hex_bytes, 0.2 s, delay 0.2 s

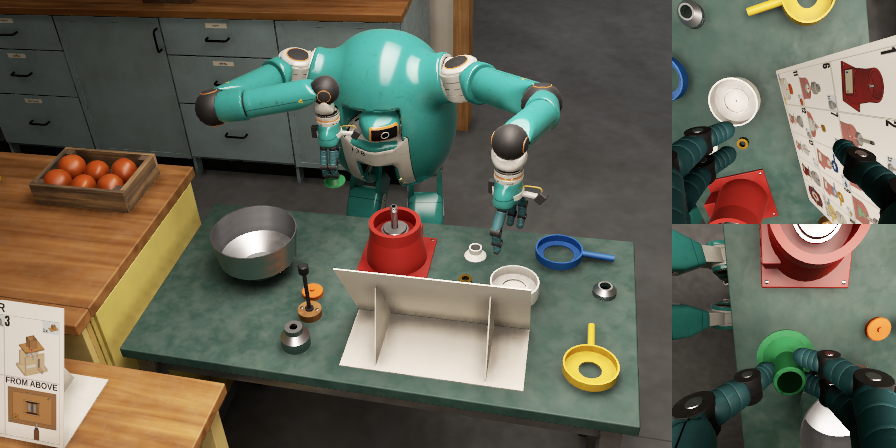R -111 1119 1709, 0 100 0, -21 0 -98, 14, tips 0 -14 144, 12 16 146, -12 18 146. L 272 1070 1330, 1 100 0, -54 1 -84, 81, tips 0 50 146, 12 -49 147, -12 -48 147. Base. Camera 2101, -6 60 80, 100 9 0

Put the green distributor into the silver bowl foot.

800800800800800800FFD8008008008008008008008008008008008008008008005988008008008008008008008008008B6864968
